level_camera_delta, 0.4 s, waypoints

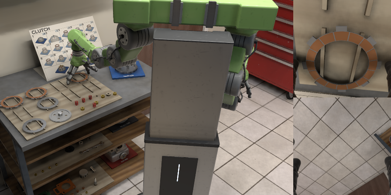R 482 890 1405, 0 100 0, -100 0 6, 126, tips 18 -74 147, 18 74 147, -18 74 147, -18 -74 147. L -354 952 1626, 0 100 0, -67 0 -75, 126, tips 18 98 131, 18 -104 128, -18 -75 146, -18 75 146. Base. Camera 976, 2 55 83, 100 -3 0

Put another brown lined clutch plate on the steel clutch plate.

R500500500500500500500 L500500501500497500500i500499498m500502499r500495500 B500500500
